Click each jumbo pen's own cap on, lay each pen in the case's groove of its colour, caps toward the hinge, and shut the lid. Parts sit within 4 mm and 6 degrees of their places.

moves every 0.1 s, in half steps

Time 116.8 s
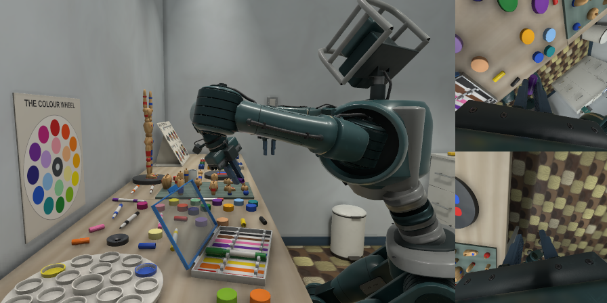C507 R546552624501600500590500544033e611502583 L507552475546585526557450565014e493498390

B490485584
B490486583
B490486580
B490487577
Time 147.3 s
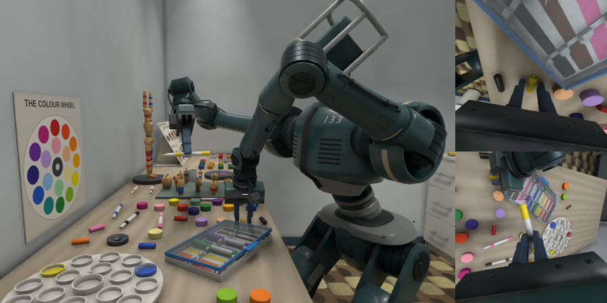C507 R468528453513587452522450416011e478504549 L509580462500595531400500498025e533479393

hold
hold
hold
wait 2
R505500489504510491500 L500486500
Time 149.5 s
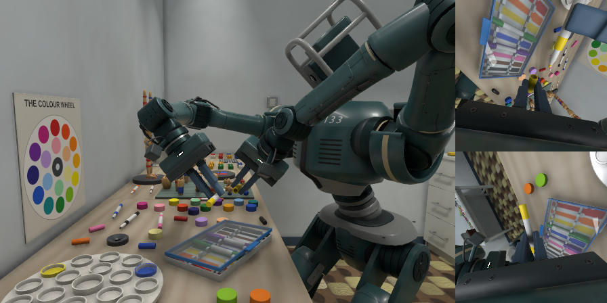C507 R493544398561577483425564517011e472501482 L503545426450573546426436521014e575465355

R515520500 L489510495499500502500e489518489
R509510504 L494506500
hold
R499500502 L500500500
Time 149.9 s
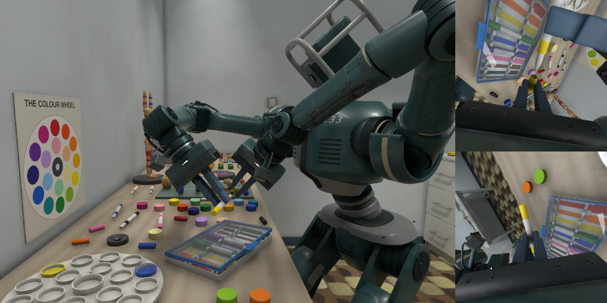C507 R495547399562577483426564520011e472503482 L501546425449573546426436521014e574467354

hold
hold
L503498499
R501500503 L504498495e506514485
R501500507 L501498492e507522479
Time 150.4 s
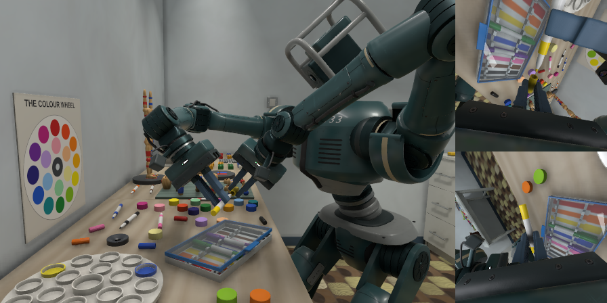C507 R495547399562577483426564520011e472503483 L502546425449573546426436521014e574468352

R502500510 L499500491e507524479
R503500512 L497500488
R505500515 L495500485
R506500518 L496500483
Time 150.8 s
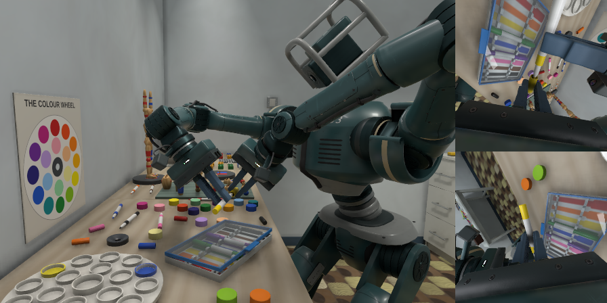C507 R496547401562577483426564520011e471503485 L501546422449573546426436521014e576472348

R504500517 L496500483
R502500516 L495500485
R503500514 L495500485
R503500514 L497500486
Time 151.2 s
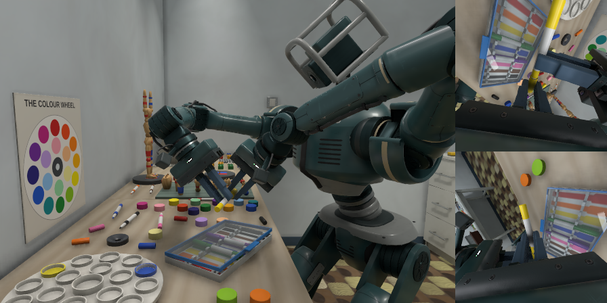C507 R496547404562576482426564520011e470503489 L501546419450573547427435521014e578475346

R505500519 L495500481
R507502525 L493500475
R508502527 L491500470
L490502467
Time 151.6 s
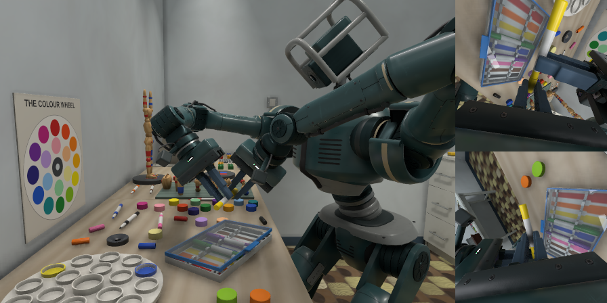C507 R496546405561576478426564521011e469503492 L501546420451572549427435523014e578478344

hold
hold
R509502525
hold
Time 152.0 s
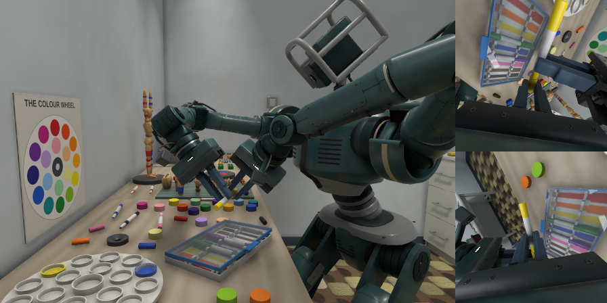C507 R496546405560576477426564521011e469503492 L501546419451572549427435522014e578478344

R508502523
R506502516 L492500477
R504502510 L494500484
R502502505 L496500490
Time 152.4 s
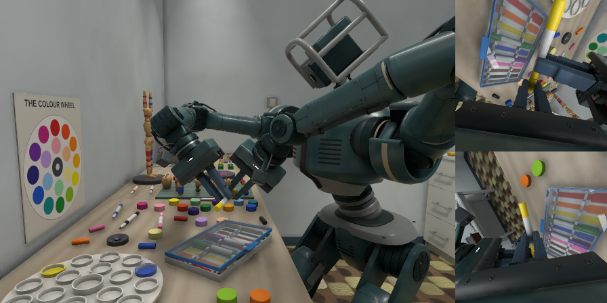C507 R496547405561576480426564520011e469503491 L500546419450572548427435521014e578477345

R501500503 L499500493496494500512
R501500503 L500500496
R500500500
hold
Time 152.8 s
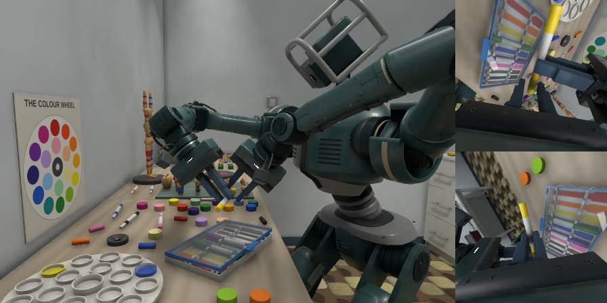C507 R496547405562577483426564520011e470503489 L500546419449573546426436521026e578475346

hold
hold
R499502502 L507490494
R493504506502500501500 L514478487
R478500517501500507500 L521468481
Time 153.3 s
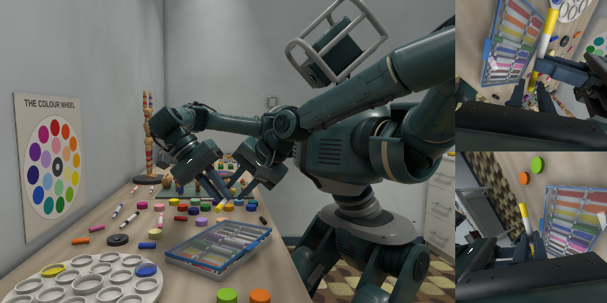C507 R496547405562577483426564520011e470503489 L502543417449573545426436521026e581476345

R462488529505500515500 L523468481
R441468547506498526500e502452531 L516476487
R423452559509498536500e508434538 L508488492
R411442567510498543500e511430540 L503496497
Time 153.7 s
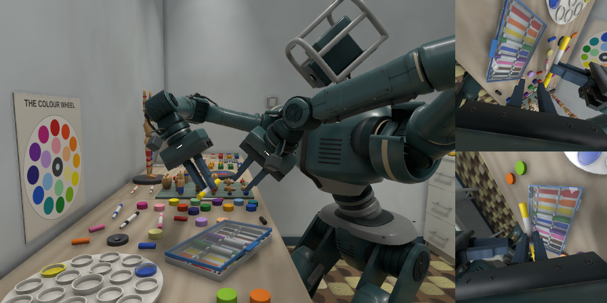C507 R484541414547587487416549522011e470495496 L505538414449573545426436521026e588477342

R408438570511496546500e516434539 L501500498501502498508
R406434569513496547500
R410438568514498545500 L497502501497502501535
R440448564511498540500 L487508501488510503500
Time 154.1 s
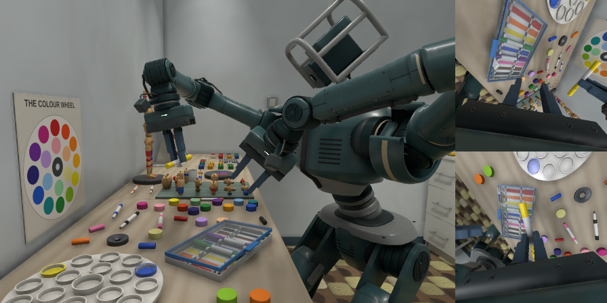C507 R465528429517599495404517523011e473482504 L505539414450573546426436522042e588478342

R476460562508496532500 L474518504476524505538
R532482553507496520500e517470553 L460530507461542505500
R581502545504498510500e515476552 L447540508450556505500
R613512541501498503500e515484547 L440546509446568505500
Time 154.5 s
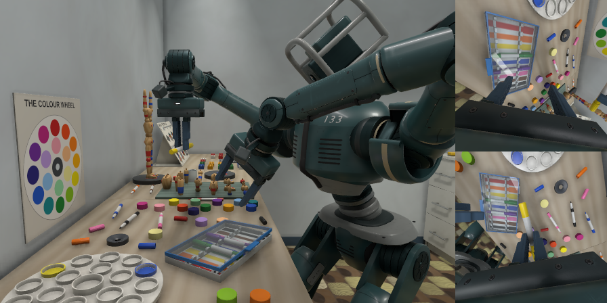C507 R470523441499600500402499521011e477476515 L497544415459583538440444557078e573477346

R624516540501496498500e513488540 L437548510446574503500
R629518539e514486530 L437548510451576499500
R625518538501498498500e513484521 L435546510454578496500
R608516533e512484512 L435546510457582493500
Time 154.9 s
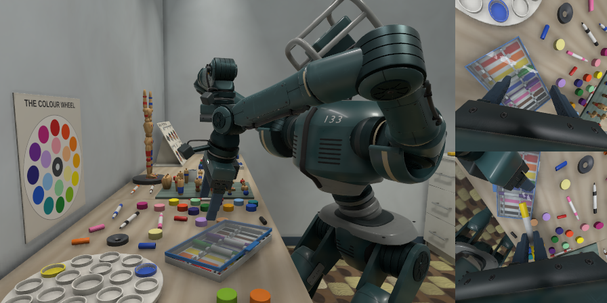C507 R493526448499600500402499520011e480473522 L485553417475594524477470592080e551483358

R587512526501498498500e509486504 L435546510461582490500
R557508515e506490500 L438546508466580488500
R527504507 L442542508473574486500
L456532505481558488500
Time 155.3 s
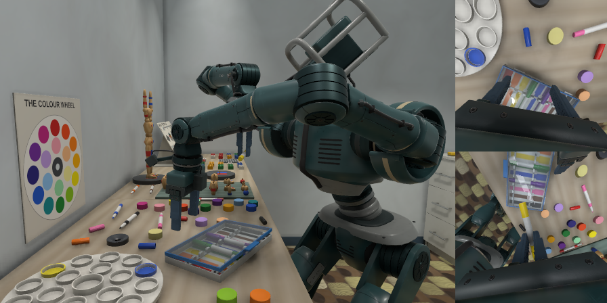C507 R508528453499600500402499518011e482470522 L471564419495600506538496592080e534493375

R503500499 L471520503488538493500
L485510500493518497500
L494504498498506499500
L498500499
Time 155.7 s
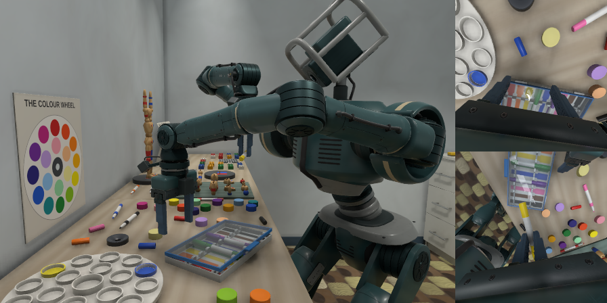C507 R509528453500600500402500518011e481471522 L467567420501600500554500584080e529497382

hold
L500502500
L500514500
L501528498
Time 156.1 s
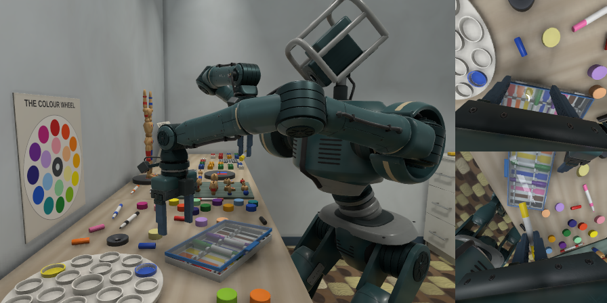C507 R509528453500600500402500518011e481471522 L467568420500600500554500584080e529498381

L500544500
L503552499
L505544498
L509528493
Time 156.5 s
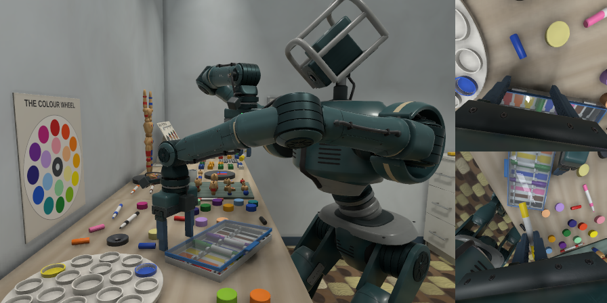C507 R509528453500600500402500518011e481471522 L467577419500600501554499584080e529503381

L511514489499496502500
L513504486499492502500
L511500483500490500500
L513500479500488500500
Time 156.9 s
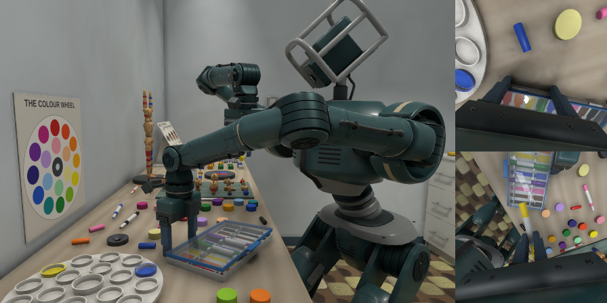C507 R509528453500600500402500518011e481471522 L469579417499600500551500586080e530502378

L512500481498488499500
L512500481498488499500
L511500485501490498500e506488492
L509500489501492498500e505490493
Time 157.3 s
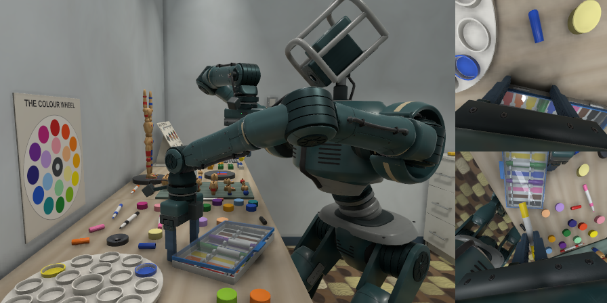C507 R509528453500600500402500518011e481470522 L472579413500600500543500590080e532500375

hold
L501500498500498500500
hold
hold
L499492502
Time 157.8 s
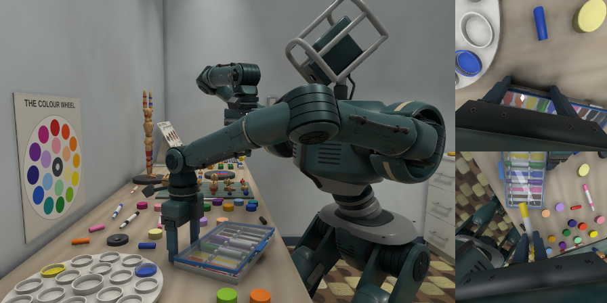C507 R509528453500600500402500518011e481470522 L473579412500600500541500591080e532500374

L497482503500500500497
L497462503501498503497
L504444502501492503489
L522430499505474509500
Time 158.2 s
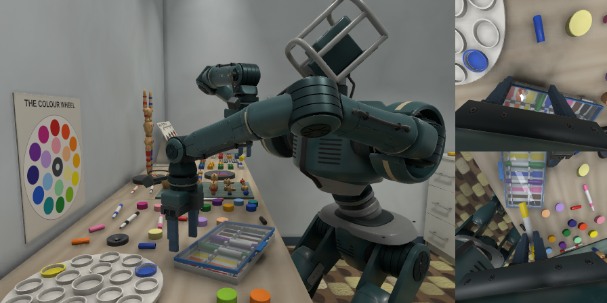C507 R509528453500600500402500518011e481470522 L473572413499600500538500592069e534495373

L543428496509456515487
L565438490516438520500
L581454489522424520494
L589472490528418521500
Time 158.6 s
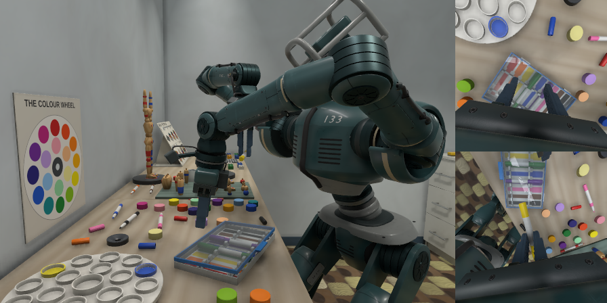C507 R509528453500600500402500518011e481470522 L485559411483598508497492600053e549482361

L589488490533418518500e599454446
L587502489537422516500e596466452
L586512491539426514500e591486454
L584524492541430511500e584532440
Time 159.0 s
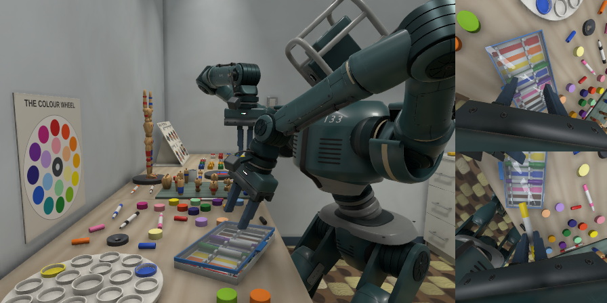C507 R509528453500600500402500518011e481470522 L503558409462591518448464577053e570475350

L583532494544432508500e584578425
L565530495539446506500e572594433
L538520497524466504500e545568460
L514510497511486500500
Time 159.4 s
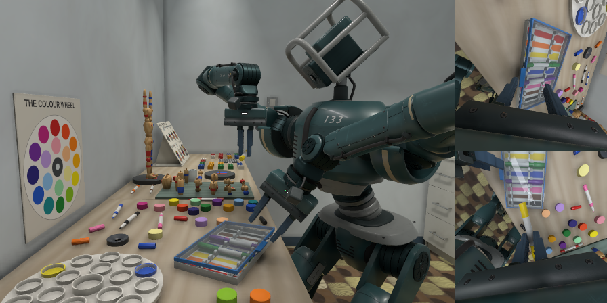C507 R509528452500600500402500518011e481470522 L517563408450583524428445542053e584491337

hold
hold
L498500499500500500500
hold
hold
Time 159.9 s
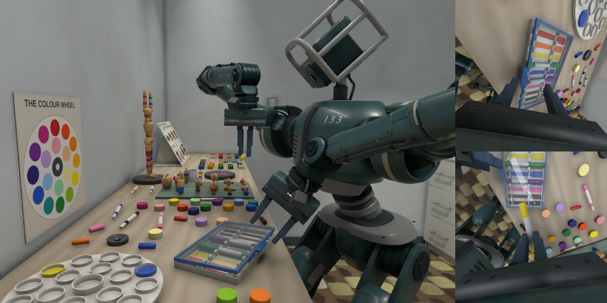C507 R509528453500600500402500518011e481470522 L517564408449583525427444538053e585492336

L499506502
L497516503500498500500
L496528505
L493538506500498500500e480546491
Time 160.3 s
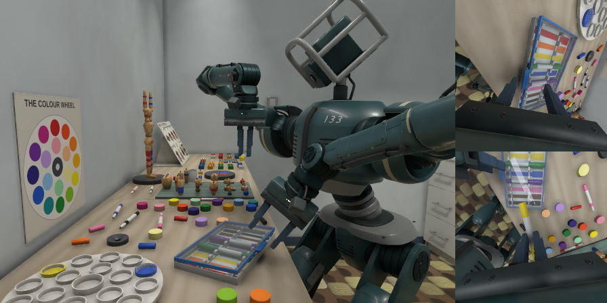C507 R509528453500600500402500518011e481470522 L517568408449583524427444538053e583494336

L491538507500498500500e476550494
L486532507e474536500
L481522509e472516504
L478512510e470508509
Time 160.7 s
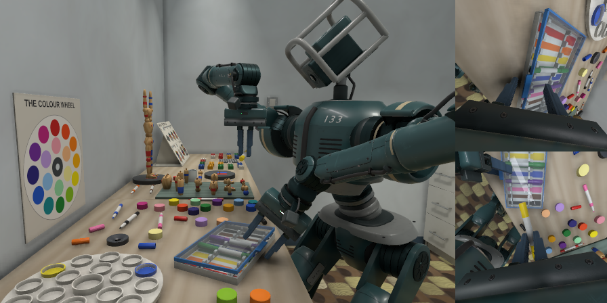C507 R509528453500600500402500518011e481470522 L513574410449582524426443537053e577502336

L480504511e475502507
L483500508500498500500e480496507
L490494504
L495486502500500500497
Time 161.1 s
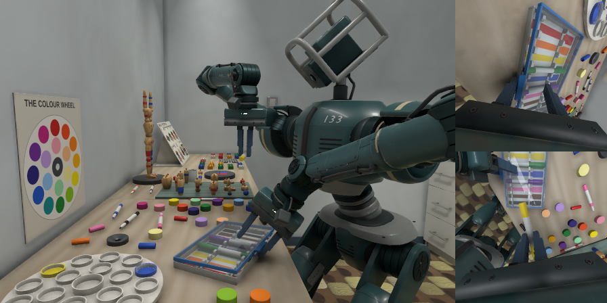C507 R509528453500600500402500518011e481470522 L510574411449583524426444536051e573501338

L497476503
L495466502
L490456504
L486448507500500500493e500460511
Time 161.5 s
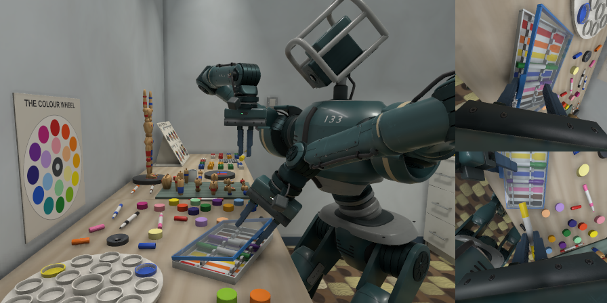C507 R509528453500600500402500518011e481470522 L509566412449583524426444536046e573497338

L480444511e495452517
L472442514499500497496
L464444518498500495500
L457448519497500492496
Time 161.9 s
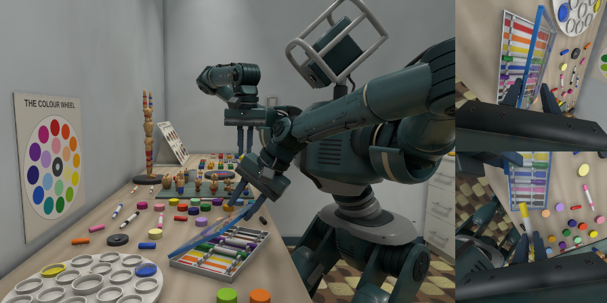C507 R509528453500600500402500518011e481471522 L502554415451584523424446537035e571487343

L452456521494500489500
L448462526491500485500
L445468527491500481500
L445472527489500476497
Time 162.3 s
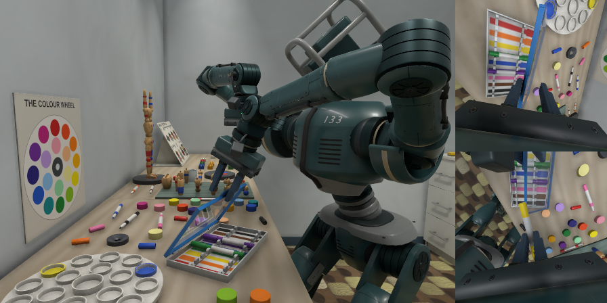C507 R509528453500600500402500518011e481471522 L491546421462591517418459540032e560481352

L455478524490500478500
L471486518492500483500
L483492508495500491500
hold
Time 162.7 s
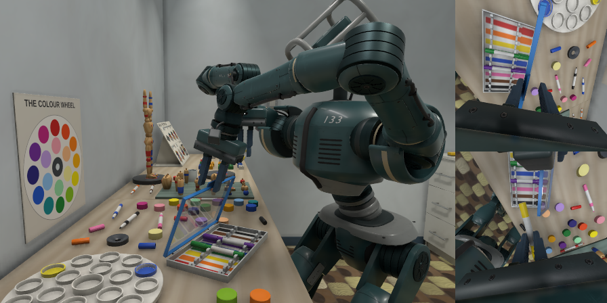C507 R509528453500600500402500518011e481471522 L486543424472595512414470542032e550479361

hold
L500500500
hold
L490502504501500498500
L478504510500500496503
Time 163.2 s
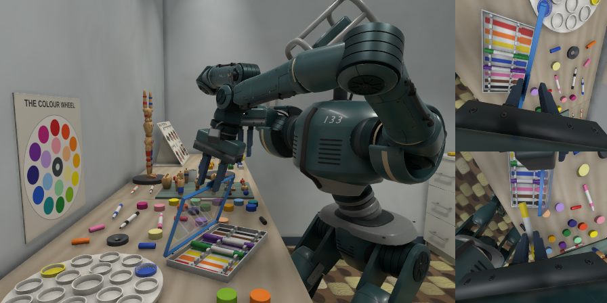C507 R509528453500600500402500518011e481471522 L485543424473595512414470542032e549480362

L459508520496500494500
L445510527494500493505
L437512532496500494500
L435512531498500495505
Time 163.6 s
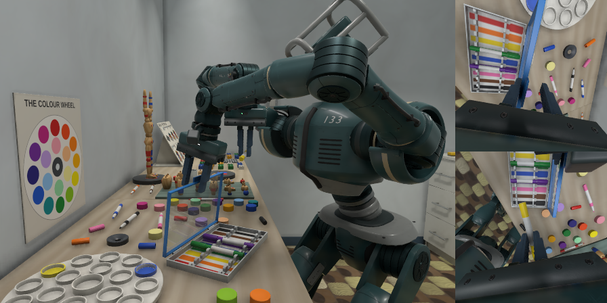C507 R509528453500600500402500518011e481471522 L474545429477597510413476543039e540483372

L437516530
L440518529500500500507
L449520524
L457520521501500503503
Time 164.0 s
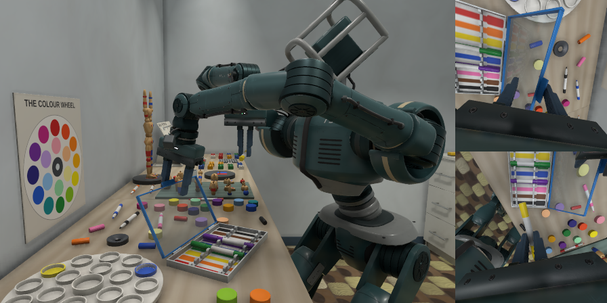C507 R509528453500600500402500518011e481471522 L462549435479597509412477543051e531489383

L467516516
L478512510
L487506505
hold
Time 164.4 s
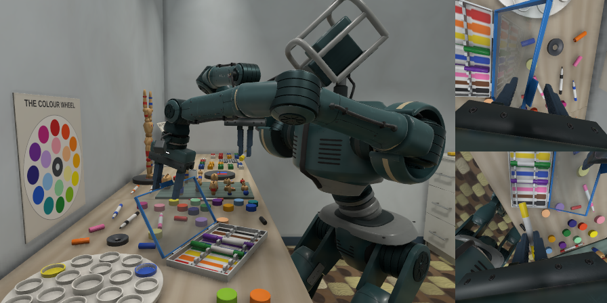C507 R509528453500600500402500518011e481471522 L456551438479597510413476543054e529492388

hold
hold
L503488499
L506474496500500500503
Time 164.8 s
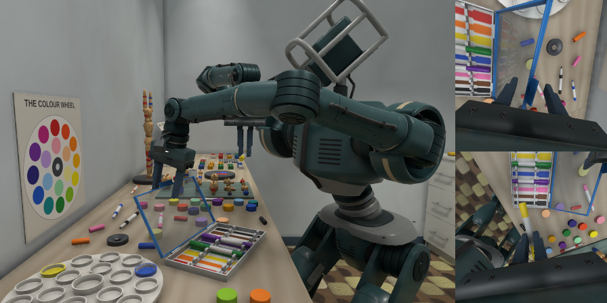C507 R509528453500600500402500518011e481471522 L457550438478597510413476543055e529492388

L511456494498502499500
L515444491498508499512
L522448483494522500500
L528462475490540498520
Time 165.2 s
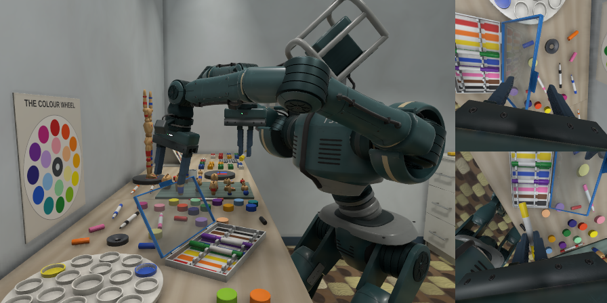C507 R509528453500600500402500518011e481471522 L461540435480598509418478553073e531486386

L533480468484562496500
L535490463483576495511e514492471
L538498462483582495500
L540502461483584493500
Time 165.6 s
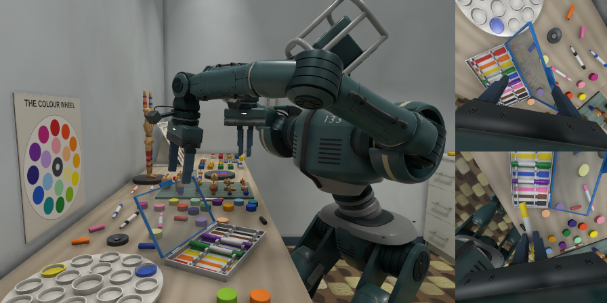C507 R509528453500600500402500518011e481470522 L468538427487599505458490590089e535485380

L538516462486582492500
L535532463489578491500
L532562466491570492500
L528590469492562492500
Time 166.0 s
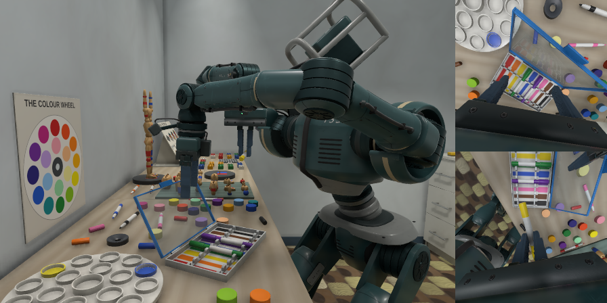C507 R509528453500600500402500518011e481470522 L475545420494600502506499600089e536489372

L526606474494554493500
L523604477496548494500
L518580484498536495500
L512554488500524496500
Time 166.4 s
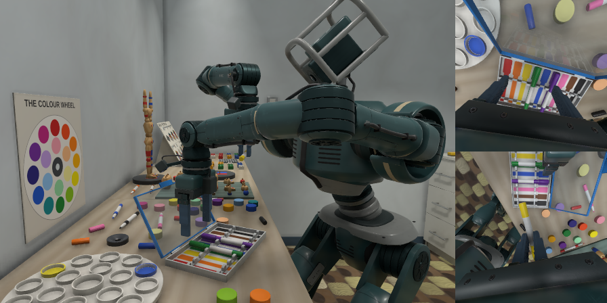C507 R509528453500600500402500518011e481470522 L480567415500600499542501591089e536500367

L507526494
hold
hold
hold
hold
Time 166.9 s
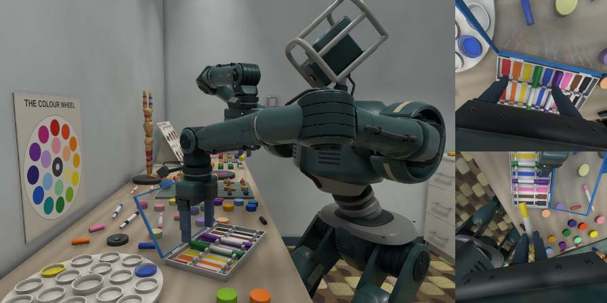C507 R509528453500600500402500518011e481470522 L480569415500600499544500590089e536502367

L514500493
L531502483
L549504471
L560508467e538488455
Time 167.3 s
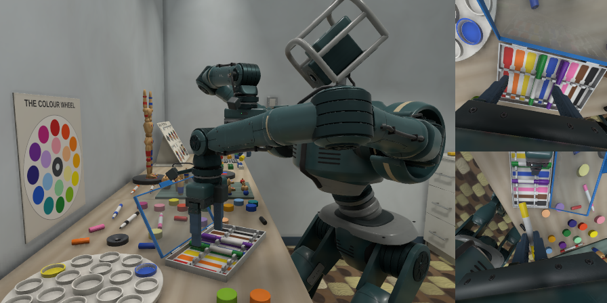C507 R509528453500600500402500518011e481470522 L488569410500600499544501590089e540501361

L553518472
L538528481
R500500500 L522534490
L511534494
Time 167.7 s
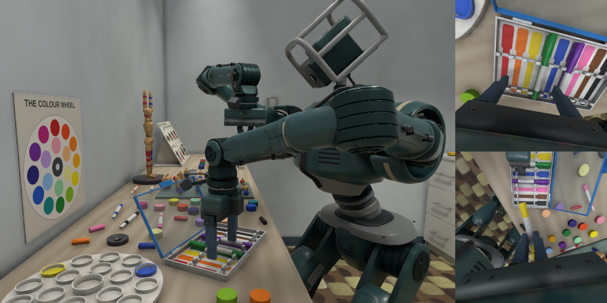C507 R509528453500600500402500518011e481470522 L495575407500600499544501590089e546501355

L510526496
L513516495500498500500
L518508493500496500500
L521502491500492500500
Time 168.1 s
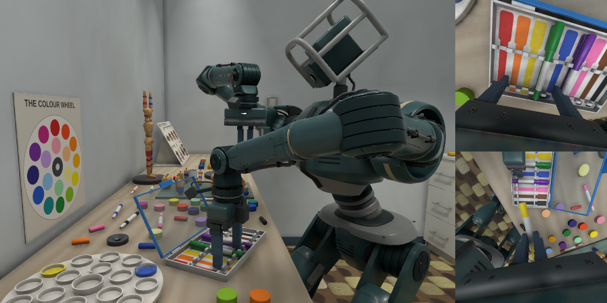C507 R509528453500600500402500518011e481470522 L498578405500600500542500591089e547503353

L524498490500490500500
L525498491498488499500
L526500494498488499500
L526500494500488500500
